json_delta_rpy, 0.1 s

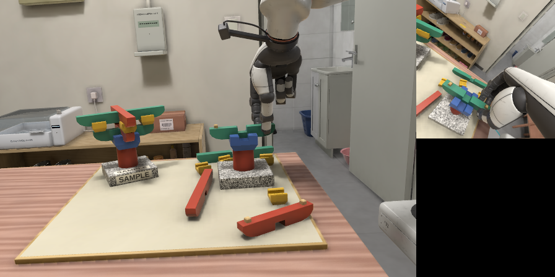R 487 -41 141, 1 0 -100, 0 -100 0, 14, tips 22 47 176, 34 82 178, 9 82 178, -14 61 80, -31 59 73. Base. Camera 611 768 324, 1 -97 -25, -100 1 -6

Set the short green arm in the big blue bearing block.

{"arm": {"grip": 0.11, "thumb": {"thumb_x": -0.4, "thumb_y": -4.2, "thumb_z": 1.0}, "index": {"index_x": 0.7, "index_y": 2.8, "index_z": 0.7}, "middle": {"middle_x": 0.0, "middle_y": 2.2, "middle_z": 0.7}}}
